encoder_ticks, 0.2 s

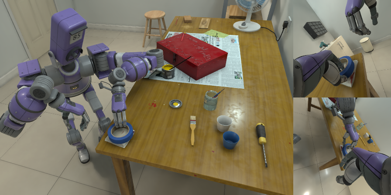R joints 130 26 -45 94 89 -107 -20, 562 -70 102, 11 -22 -97, 13 97 -20, 31, tips 15 24 124, 21 70 126, 4 70 125, -12 70 122. L joints 142 58 -84 130 56 -65 62, 578 107 35, 28 -12 -95, -90 32 -30, 13, tips 15 -31 124, 21 -60 125, 4 -59 125, -12 -69 121. Torso joints 114. Camera 1293 -64 767, -71 32 -63, 45 89 -6
3530,2344,1534,3114,3063,833,1821,31,15,24,124,21,70,126,4,70,125,-12,70,122,3668,2711,1091,3530,2683,1313,2751,13,15,-31,124,21,-60,125,4,-59,125,-12,-69,121,114

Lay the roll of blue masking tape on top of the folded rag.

3530,2344,1534,3114,3063,833,1821,32,15,24,124,21,71,126,4,71,125,-13,71,122,3659,2709,1087,3529,2677,1312,2750,0,16,-67,107,20,-39,116,4,-49,120,-12,-65,120,114
